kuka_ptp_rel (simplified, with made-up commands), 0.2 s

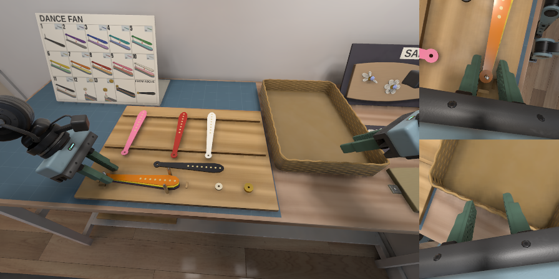R joints 6 115 20 125 -81 41 12, 489 -310 121, 42 29 -86, 56 -83 -1, 39. L joints 101 75 -73 122 -75 69 -48, 421 265 47, 0 -49 -87, -100 -1 0, 24. Torso joints 335. Base. Camera 215 5 432, 65 4 -76, 6 -100 0

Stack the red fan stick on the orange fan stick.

L: PTP_REL {A1 1.77, A2 0.01, A3 1.70, A4 0.91, A5 0.85, A6 1.58, A7 3.83}
